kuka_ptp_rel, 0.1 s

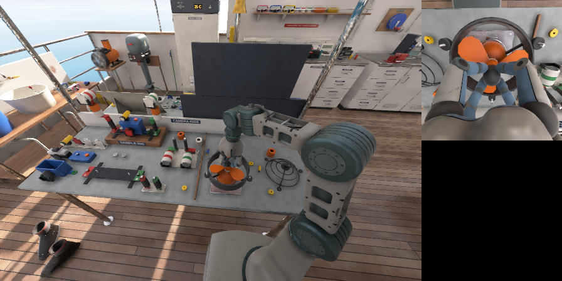R joints 45 -90 14 98 0 67 -2, 441 155 180, 0 0 -100, 66 75 0, 30, tips 0 -24 156, 24 0 156, 0 24 157, -24 0 157. Torso joints 581. Base. Head 9 45. Camera 20 176 735, 70 11 -71, 16 -99 0

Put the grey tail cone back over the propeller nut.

PTP_REL {A1 -0.02, A2 0.01, A3 0.26, A4 0.16, A5 0.00, A6 -0.40, A7 0.02}
GRIP(14.9)
